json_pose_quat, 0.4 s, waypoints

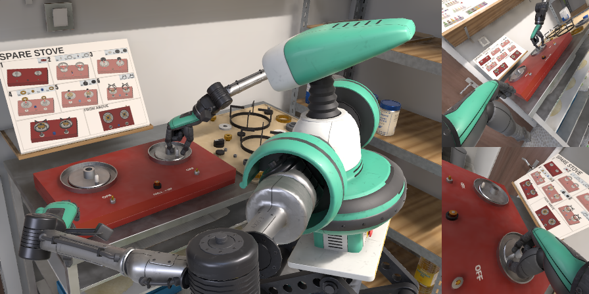R 526 -126 98, 8 1 -100, 95 30 8, 9, tips 16 30 125, 17 63 126, 6 45 65, -10 42 57, -22 40 52. L 478 382 121, 23 -32 -92, -52 76 -39, 90, tips 15 6 125, 21 -99 126, 4 -99 125, -12 -100 122, -28 -99 104. Base. Camera -115 938 729, 38 -81 -44, -89 -44 5
{"right": {"position": [0.526, -0.126, 0.098], "rotation": [0.029, 0.591, 0.806, 0.030], "gripper": 0.009, "thumb": [0.016, 0.030, 0.125], "index": [0.017, 0.063, 0.126], "middle": [0.006, 0.045, 0.065], "ring": [-0.010, 0.042, 0.057], "little": [-0.022, 0.040, 0.052]}, "left": {"position": [0.478, 0.382, 0.121], "rotation": [0.063, -0.292, 0.935, -0.190], "gripper": 0.090, "thumb": [0.015, 0.006, 0.125], "index": [0.021, -0.099, 0.126], "middle": [0.004, -0.099, 0.125], "ring": [-0.012, -0.100, 0.122], "little": [-0.028, -0.099, 0.104]}, "base": [0.000, 0.000, 0.000]}

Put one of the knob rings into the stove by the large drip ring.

{"right": {"position": [0.526, -0.126, 0.110], "gripper": 0.011, "thumb": [0.016, 0.029, 0.124], "index": [0.016, 0.065, 0.126], "middle": [0.006, 0.044, 0.072], "ring": [-0.010, 0.039, 0.064], "little": [-0.021, 0.039, 0.058]}, "left": {"position": [0.479, 0.382, 0.121], "index": [0.021, -0.100, 0.126], "little": [-0.028, -0.100, 0.105]}}
